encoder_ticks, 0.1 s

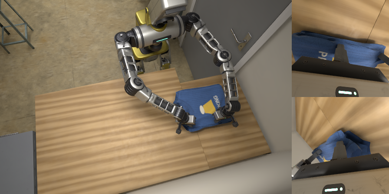R joints 94 10 -118 62 -64 35 74, 601 23 61, 30 46 -84, -45 -71 -55, 0. L joints 87 17 -100 35 -77 74 9, 633 188 61, 9 -13 -99, -14 -98 12, 0. Torso joints 375. Base. Camera 748 -375 1223, -34 16 -93, 36 93 3
3114,2165,702,2758,1320,2449,2895,0,3033,2236,915,2450,1167,2891,2156,0,375,0,0,2048

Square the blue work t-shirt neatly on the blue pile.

3102,2157,700,2741,1322,2458,2887,0,3026,2234,912,2422,1162,2892,2137,0,374,0,0,2048
